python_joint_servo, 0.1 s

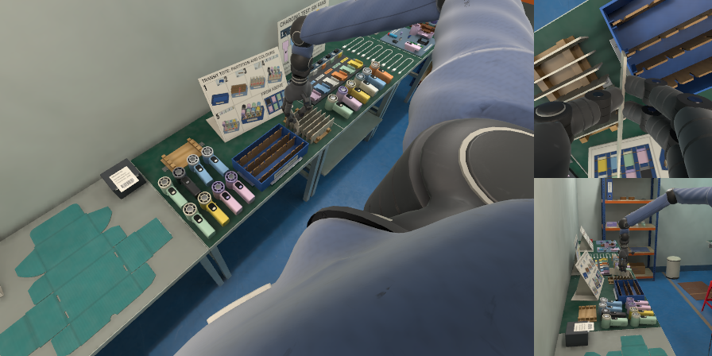R joints 92 69 -121 87 -62 1 42, 671 -685 948, -1 -1 -100, 41 91 -1, 0, tips 0 -10 175, 15 9 178, -15 9 177. Torso joints 918. Base. Camera 110 -56 1721, 43 -35 -83, -64 -77 0
arm.servo_j([1.614, 1.209, -2.110, 1.525, -1.080, 0.026, 0.742])
arm.gripper.move(0.000)
arm.move_thumb(0.000, -0.010, 0.175)
arm.move_index(0.015, 0.009, 0.178)
arm.move_middle(-0.015, 0.009, 0.177)
torso.move(0.918)
base.move(0.000, 0.000, 0.000)

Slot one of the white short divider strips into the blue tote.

arm.servo_j([1.627, 1.255, -2.122, 1.608, -1.071, 0.006, 0.512])
arm.move_thumb(0.000, 0.010, 0.165)
arm.move_index(0.015, -0.008, 0.170)
arm.move_middle(-0.015, -0.006, 0.170)
